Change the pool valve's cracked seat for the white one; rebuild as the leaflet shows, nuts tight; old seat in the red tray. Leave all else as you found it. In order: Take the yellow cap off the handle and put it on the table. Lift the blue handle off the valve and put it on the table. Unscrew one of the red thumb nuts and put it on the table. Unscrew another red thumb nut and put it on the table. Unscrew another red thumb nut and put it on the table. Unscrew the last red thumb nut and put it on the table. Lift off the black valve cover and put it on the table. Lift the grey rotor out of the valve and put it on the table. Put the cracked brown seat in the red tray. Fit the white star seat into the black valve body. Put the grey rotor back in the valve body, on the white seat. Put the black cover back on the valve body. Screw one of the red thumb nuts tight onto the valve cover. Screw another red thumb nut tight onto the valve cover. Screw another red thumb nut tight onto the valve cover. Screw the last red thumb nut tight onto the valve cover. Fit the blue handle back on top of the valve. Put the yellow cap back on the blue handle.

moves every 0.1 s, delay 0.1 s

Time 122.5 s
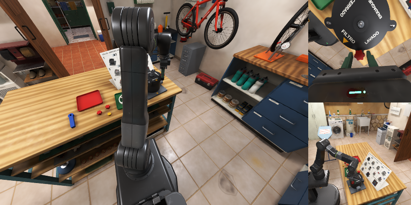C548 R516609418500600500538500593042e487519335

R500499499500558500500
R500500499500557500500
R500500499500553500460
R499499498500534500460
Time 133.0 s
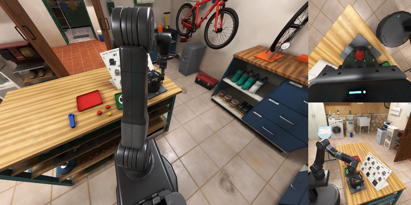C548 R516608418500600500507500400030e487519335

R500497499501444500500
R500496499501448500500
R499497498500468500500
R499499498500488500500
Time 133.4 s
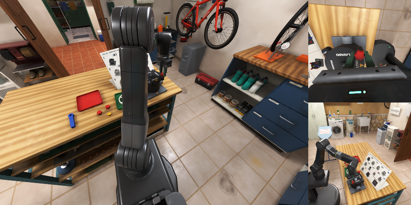C548 R516608418500600500570500428030e487519335

hold
hold
R498490498500502500500
R494481496500504500500
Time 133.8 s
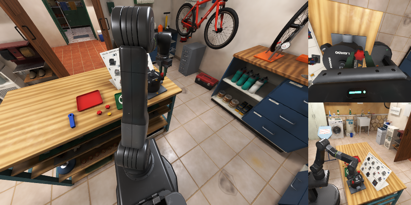C548 R516606417500600500570500428030e487519334

R479479489500508500500
R463484481500512500500
R454491477500514500500
R453498476500515500500
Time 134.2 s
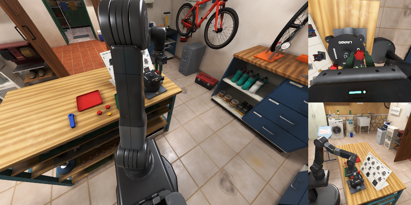C548 R503600411500600500557500418030e482514325

R453503476500515500500
R453504476500514500500
R453506476500514501500
R453507477500515501500
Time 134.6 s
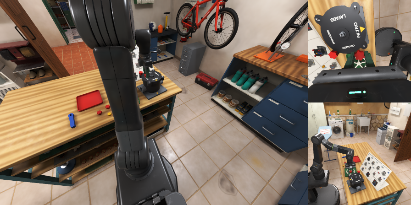C548 R482602401500600501538500407030e476510315

R453508477500515501500
R454509477499514500500
R454510477499514500500
R454511477500515501500
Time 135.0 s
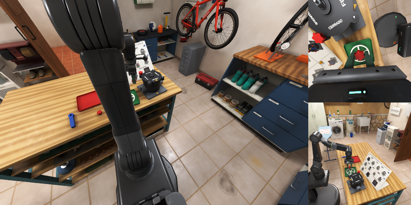C548 R462606392501600500516500401030e472509308

R454512477500515501500
R455513477500514501500
R455513477500514501500
R455513477500515501500
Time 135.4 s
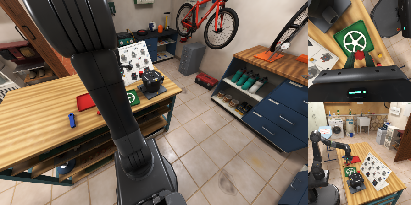C548 R442612382500600500494500400030e468509305

R455515478500515501500
R455516478500514501500
R455517478499514500500
R456517479499515500500
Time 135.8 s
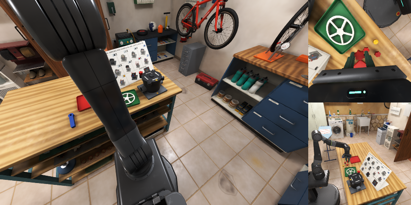C548 R420620371501600500470500405030e461510305

R456518479500515501500
R457520479500514501500
R458522479500514501500
R459525481500515501500
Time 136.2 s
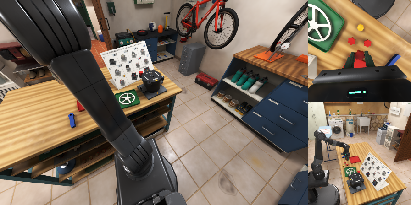C548 R403628363501600500452501412030e450513307

R463529483500514501500
R470531486500513501500
R483527492500508501500
R495520497500503501500
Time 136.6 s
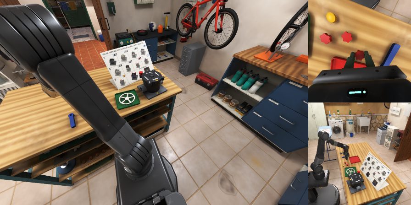C548 R391640357500600500437501422030e438518310

R501510500
hold
R501499500
hold
hold
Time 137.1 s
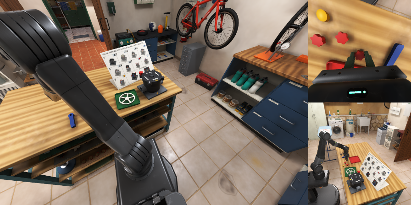C548 R390643357500600500437500423030e437519311

hold
R501499501
R502499502
hold
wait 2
